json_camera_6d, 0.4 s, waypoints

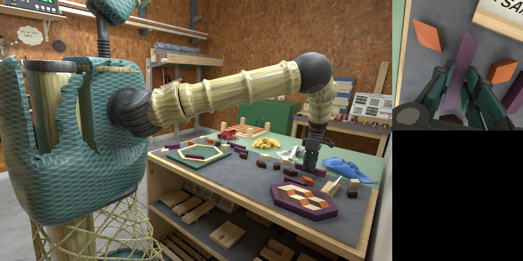R 565 174 1084, -5 96 27, -67 17 -73, 23. Base. Camera 508, 4 -96 -27
{"arm": {"position": [0.565, 0.174, 1.084], "rotation": [0.745, 0.216, -0.631, -0.665, 0.168, -0.728], "gripper": 0.023}, "base": [0.000, 0.000, 0.000]}

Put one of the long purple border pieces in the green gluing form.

{"arm": {"position": [0.566, 0.149, 1.077], "rotation": [0.746, 0.214, -0.631, -0.664, 0.166, -0.729], "gripper": 0.015}, "base": [0.000, 0.000, 0.000]}
